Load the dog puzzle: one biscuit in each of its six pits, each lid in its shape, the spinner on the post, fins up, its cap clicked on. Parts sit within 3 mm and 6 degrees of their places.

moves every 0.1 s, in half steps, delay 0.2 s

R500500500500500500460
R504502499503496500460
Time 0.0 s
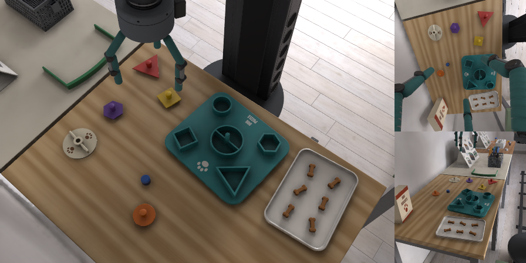C561 R475661386494600495513505599128e502570441

R512506495508488501460
R521510491517480502500
R528512487523476502500
R531514487524474504460
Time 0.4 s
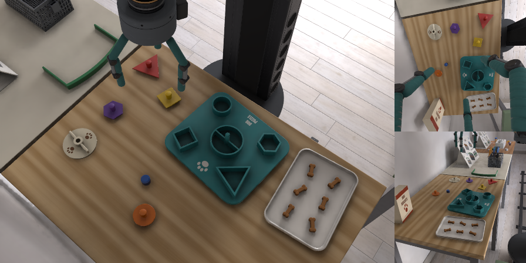C561 R477662385494600499507501600126e502570439

R531514487524472504460
R529514489523472502460
R529516489523472502460
R528516490524474504460
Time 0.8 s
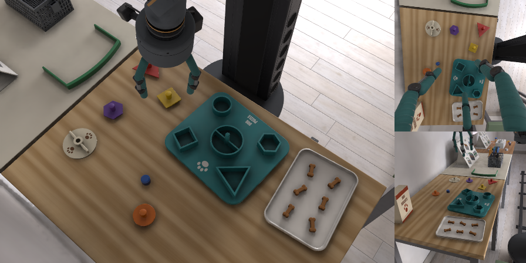C561 R484665382491598516487483598093e505576427

R529516489524472504460
R529516489523472502460
R529516489523472502468
R530518486519472505500
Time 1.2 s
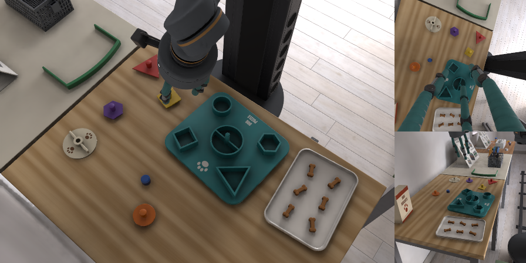C561 R490668380484594530468466588057e511585416

R534522482514468507500
R539524481508466509500
R542526481503466510500
R540526480503464510500
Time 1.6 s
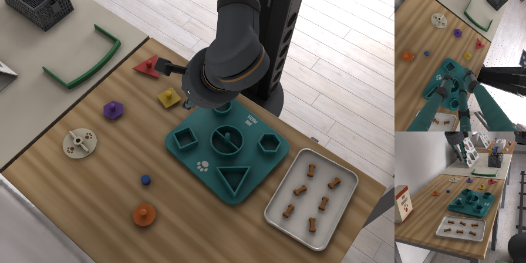C561 R497672377473589537450454574030e519593407

R540528480503464510500
R540530480502464509500
R539530478500466510500
R540530480500466510500
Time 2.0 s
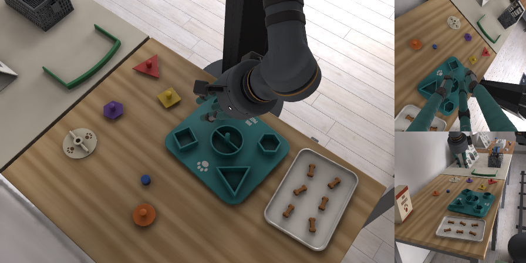C561 R506678372457585530437447557030e531595405

R540530480502464509500
R539530478502464509500
R540530480502466509500
R540530480502466509500
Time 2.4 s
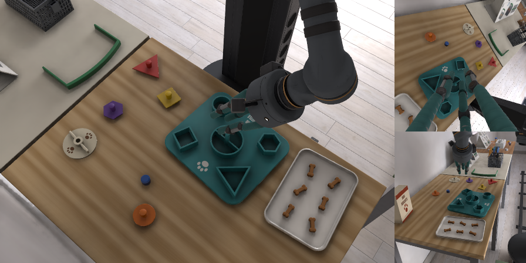C561 R515685368444581518428442538030e542598405

R542530478502464509500
R540530480503464510500
R539530478503464510500
R540530480502464509500
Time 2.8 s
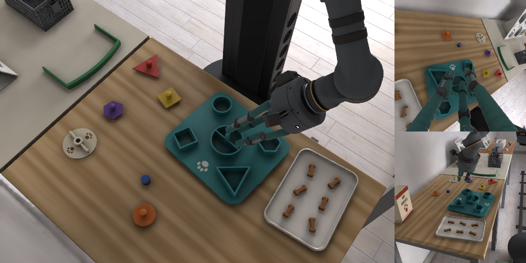C561 R524692363435576504425436517030e552601405

R542530478502464509500
R542530478502466509500
R542530478502466509500
R541532477502464509500
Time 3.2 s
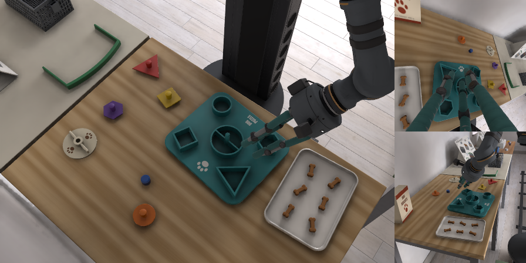C561 R532698358431571487429430495030e562606406

R539532478502464509500
R542534478502464509500
R546540477501464507500
R552548475501464504500
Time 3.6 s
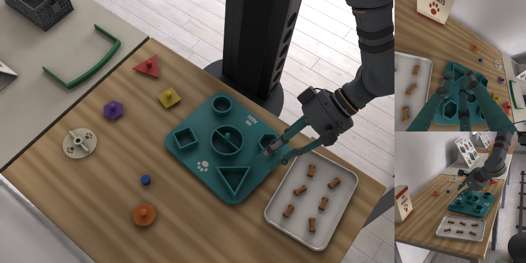C561 R541705354431566470438425476030e569612408

R558556473500464500500
R561560470500462500500
R560560472500462500500
R551552476499468498500
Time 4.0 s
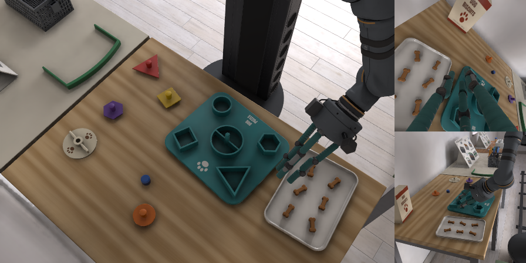C561 R553717348440564453449423461030e576620409

R537540482500478497500
R521524488500486497500
R509510495
R502500499
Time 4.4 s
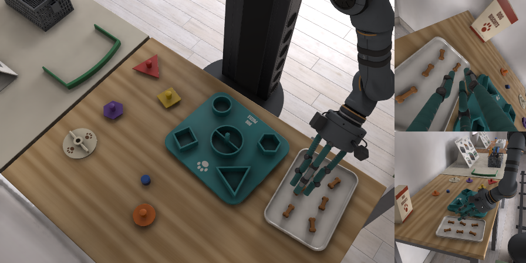C561 R563727343451564441459424451030e579630411

hold
hold
R495508491
R488518476500498500500
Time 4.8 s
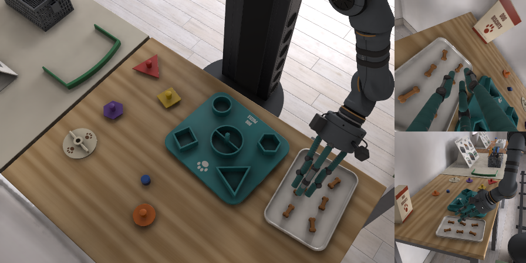C561 R563727343452565441459424450030e579630411

R484524472
R485522476
R486518480
R486516483497500500470
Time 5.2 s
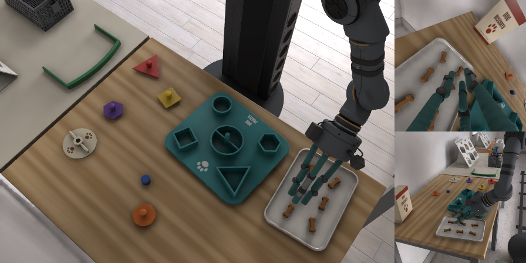C561 R561731338452565441459424450030e577633408

R490514488
hold
R502502499
hold
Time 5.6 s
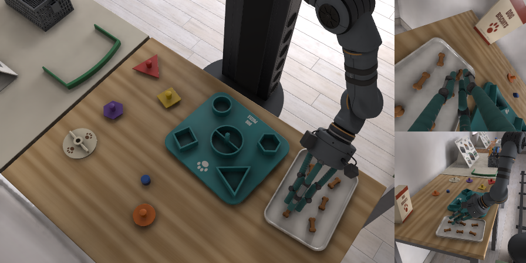C561 R558734335452564440459423451021e575638407

R500502500
hold
hold
hold
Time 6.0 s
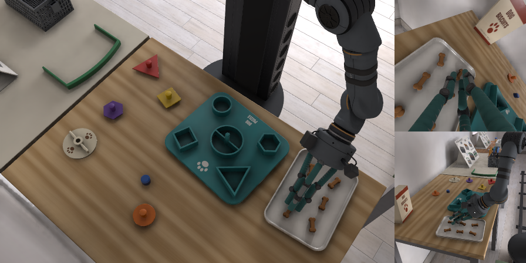C561 R558734335452564440459423451019e575638407

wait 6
R500498500
R497476503
R493454504500504500500
R484452506502518499500
R478462508501530502500
R475468510501536502500
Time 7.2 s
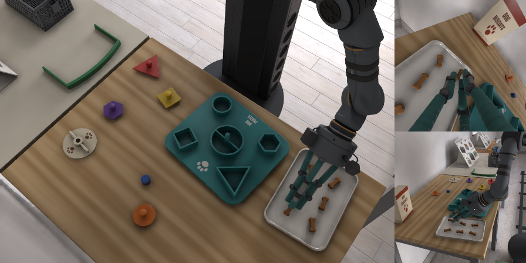C561 R558729336452564440459423451019e574633407

R472472516500538500500
R464474519500538500500
R461478519500538500500
R467486517501536494500
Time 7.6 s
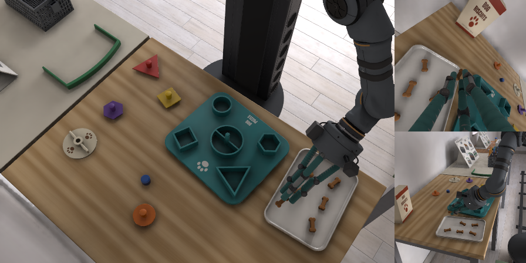C561 R552722338439565454447424462019e576630405

R476494512498534488500
R478496511499532486500
R476496512500532484500
R479496512500532484500
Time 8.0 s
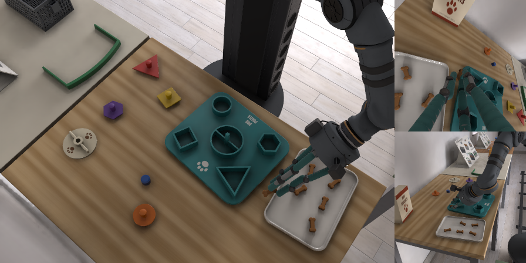C561 R545719342432568472436427478019e574630402

R479498512500534484500
R477498513500534484500
R475500513499534486500
R473500512499532486500
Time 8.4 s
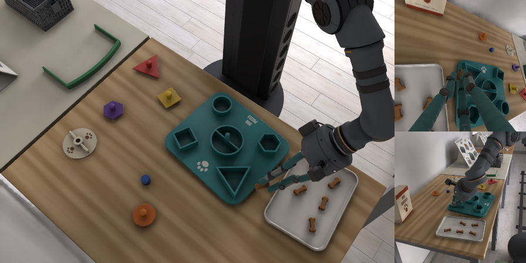C561 R540718345437577491423436499019e567631398

R475500513500532484500
R475498513500534484500
R475500513500534484500
R477500513500534484500
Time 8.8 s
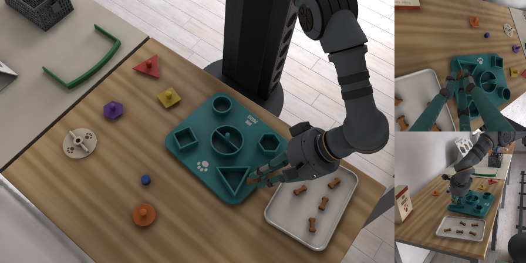C561 R535718348445584505418445519019e559632395

R479500512500532484500
R479500512497532484500
R478502511496530483500
R478502508491524479500e436442501
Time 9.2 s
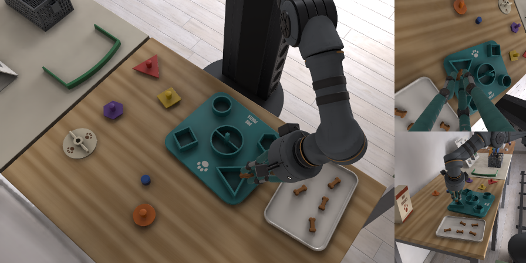C561 R530717350457589516419454537019e553634394

R478502508482520476500e420414509
R479500509480518473500
R480500511480518473500
R484500508480518473500
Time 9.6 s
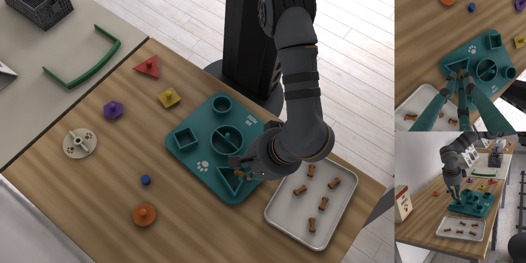C561 R526718352473595516423469555019e539624394

R485500507481516474500
R487500506485514479500
R491500505490510485500
R497500503
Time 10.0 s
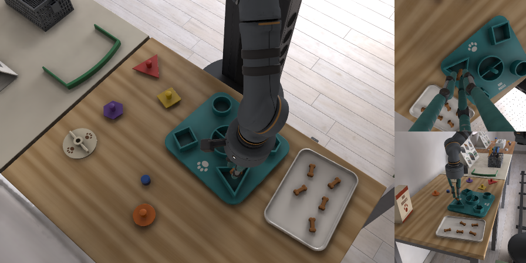C561 R522718354493600503427493568019e525610399

hold
hold
hold
hold
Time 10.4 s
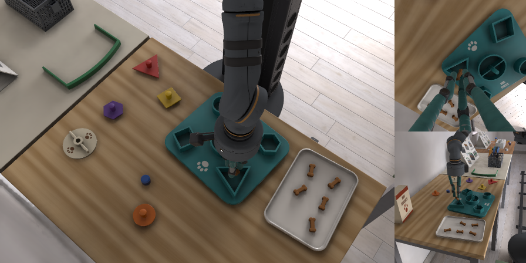C561 R520718354500600499430501571019e520607401

hold
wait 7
R498514501
R497528503
R496532501
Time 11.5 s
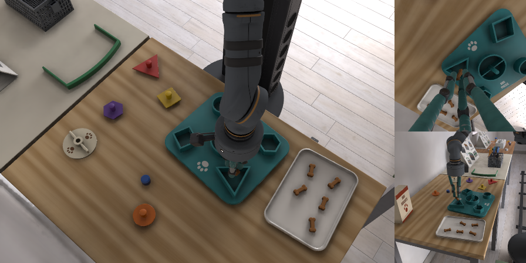C561 R520718354500600499430501571019e520607401

R496528501
R495526504
R498524504
R498516501
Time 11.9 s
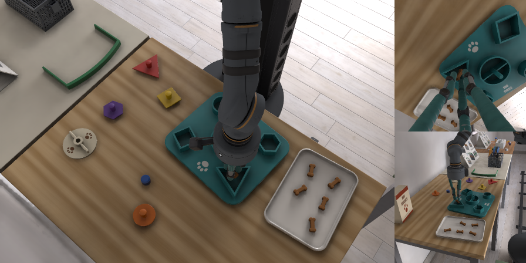C561 R520724355500600499430500571019e520611399

R500506500500500500510
R498506501500500500504
hold
hold
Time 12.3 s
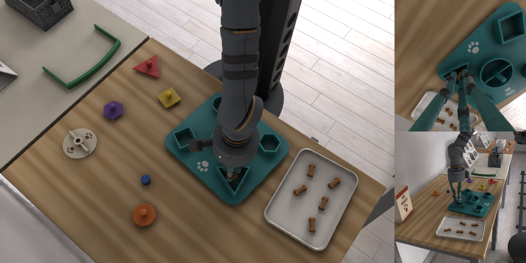C561 R520728355500600499430501571021e519613399

R500498500
hold
hold
hold
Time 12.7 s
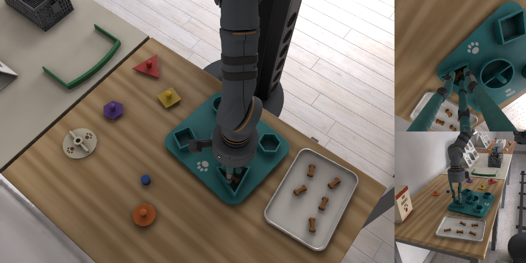C561 R519728355500600499430501571024e519613399

hold
R503478500501500502506
R507458499503498503500
R516464500506488511500
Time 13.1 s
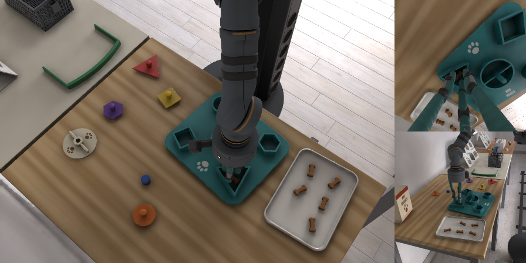C561 R519728355500600499430500571024e519613399

R521482501511478517500
R524492498515474521500
R524496498513474523500
R527494498513476523500
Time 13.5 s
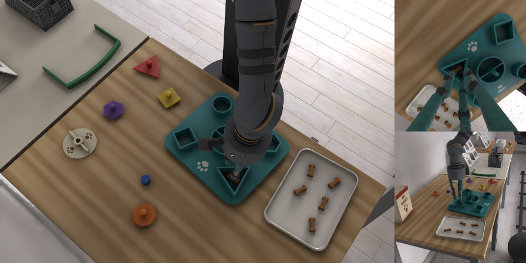C561 R523721355491600504423490563029e525611399

R528494500513476523500
R533496499513474523500
R537496498512474521500
R537498498509474521500
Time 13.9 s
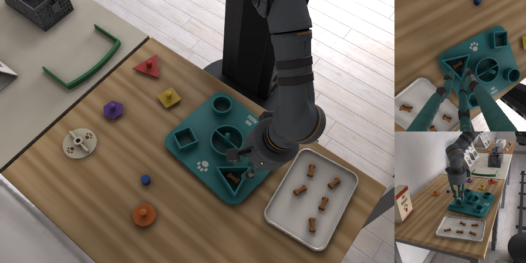C561 R529720355474596511416472546029e538617396

R536500496507472521500
R533500496502468519500
R533500496499468514500
R532500497496468514500
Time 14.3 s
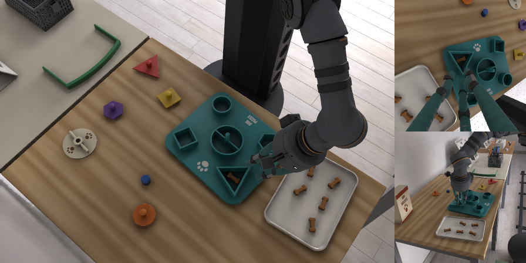C561 R537719354458590510414456525029e552623396

R533500496496466514500
R536500493497466513500
R536502493497468513500
R537504495496468514500
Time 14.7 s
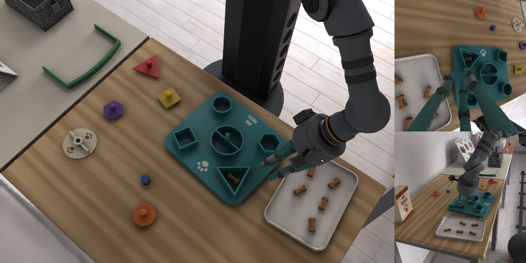C561 R544719353448585496415448505029e562622399

R539504497496468514500
R540502495497468513500
R540502495499468514500
R540504495496466514500
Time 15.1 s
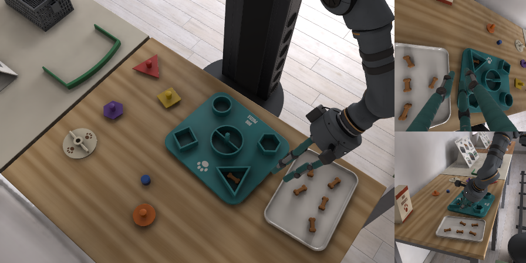C561 R552720352442579481422439486029e571622404

R540504495496466514500
R537504495496468514500
R537504495497468513500
R537506495497468513500
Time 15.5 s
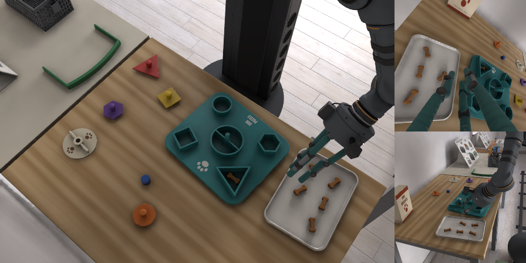C561 R561721351441572464434431469029e579624408

R537506495497466513500
R546510496498466510500
R556514495498466507500
R563518495500466503500
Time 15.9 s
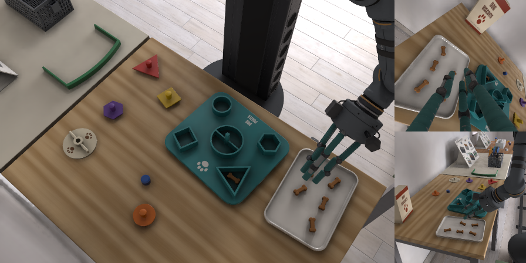C561 R569722350446566448451425456029e585626413

R562520493500468500500
R547516495499474498500
R533512499499482498500
R517506499500490500500
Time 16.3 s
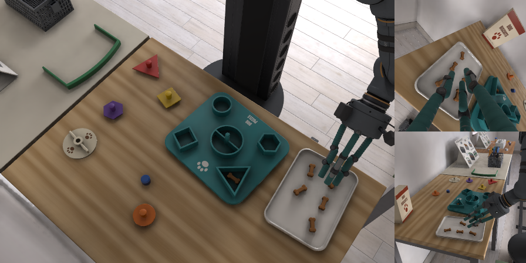C561 R582726349458564436464424446029e589629417

hold
hold
hold
hold
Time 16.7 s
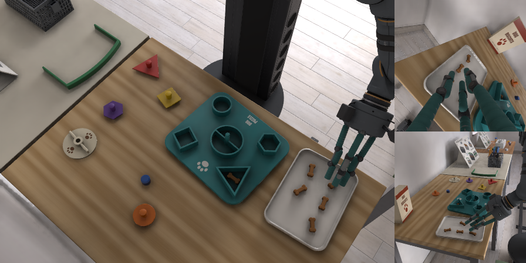C561 R586727349462564433468423444029e589630419

hold
R491512486
R484524472500498500500
R482526468
R487520475
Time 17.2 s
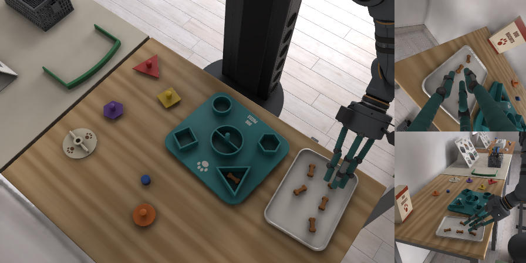C561 R584729347462564433468423444029e589631418

R489518480
R490518482500500500471
R495512488
R499506496
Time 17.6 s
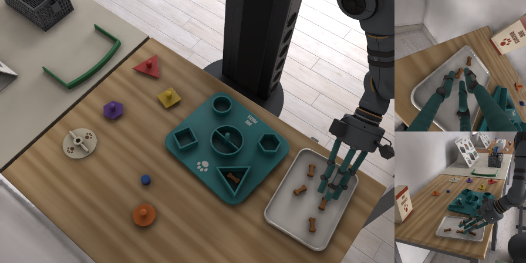C561 R581733341463564433468423444029e586636414

hold
hold
hold
hold
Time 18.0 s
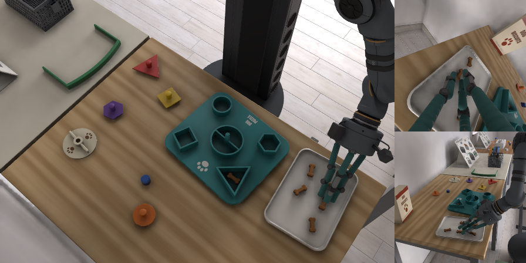C561 R581735340463564433468423444020e585638413

hold
hold
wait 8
R497478503500500497500
R493456504499502496500
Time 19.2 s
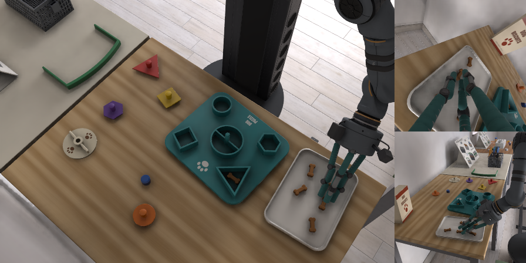C561 R581735340463564433468423444019e585638413

R487460506497514490500
R482478507493524482500
R481488508493528479500
R476492509493530479500
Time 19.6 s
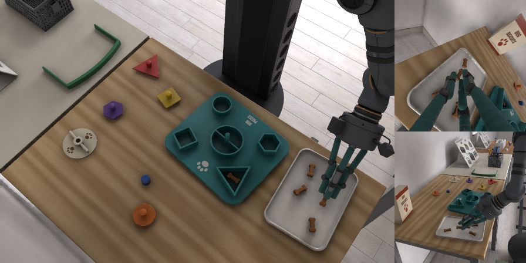C561 R579728341463565434463424446019e583631414

R476490509493530479500
R478490511493530479500
R478490511492530481500e481490502
R475492510492530481500
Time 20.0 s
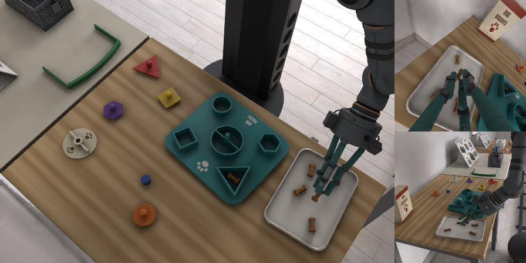C561 R575726343460568438441429461019e581628413

R476492512492530481500
R476492512492530481500
R476492509492530481500
R475492510493530482500
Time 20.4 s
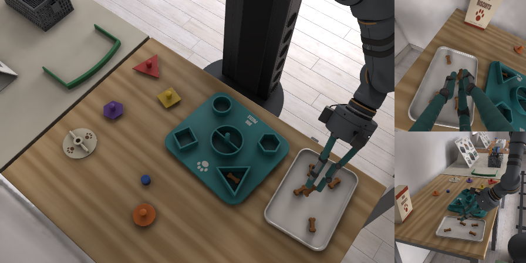C561 R570724345457570444424438481019e577625414

R473492512493530482500
R472492513493530482500
R472492513493532482500
R472494513492532484500
